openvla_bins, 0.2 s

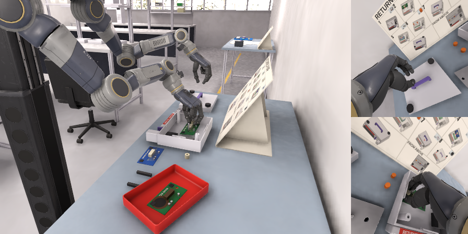R 70 16 971, 3 92 40, 91 14 -38, 13, tips 15 34 124, 24 63 125, 6 62 125, -11 43 56, -22 42 51. L 129 -183 1174, -1 91 41, -95 -14 29, 16, tips 15 -32 124, 24 -62 126, 6 -62 125, -10 -40 66, -21 -39 60. Base. Camera 447, 1 -91 -42

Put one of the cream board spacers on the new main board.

128 128 128 128 128 128 72 128 124 128 128 130 128 128 129 128 129 126 131 127 128 130 128 128 128 128 128 128 42 128 128 128 128 128 128 128 128 128 128 128 128 128 128 128 128 128 128
